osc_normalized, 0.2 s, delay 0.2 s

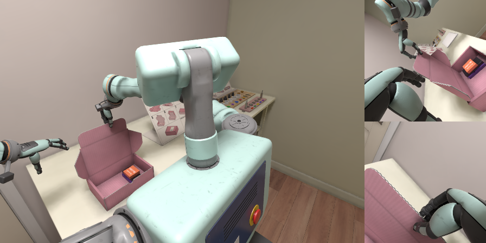R 548 -29 269, 0 0 -100, 100 1 0, 5, tips 13 30 105, 18 48 105, 4 47 105. L 522 192 237, 25 -29 -92, -19 92 -34, 81, tips 13 11 103, 18 -90 104, 3 -89 105. Base. Camera -116 245 632, 60 -65 -47, -73 -68 0

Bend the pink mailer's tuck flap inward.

[-0.039, -0.001, -0.020, 0.004, -0.333, 0.000, 1.00, 0.006, 0.068, -0.036, -0.003, -0.038, -0.023, 0.000, -0.010, -0.016, 0.000, 0.000, 0.000, 0.000, 0.000, 0.000, -1.00, 0.000, 0.000, 0.000, 0.000, 0.000, 0.000, 0.000, 0.000, 0.000, 0.000, 0.000, 0.000]
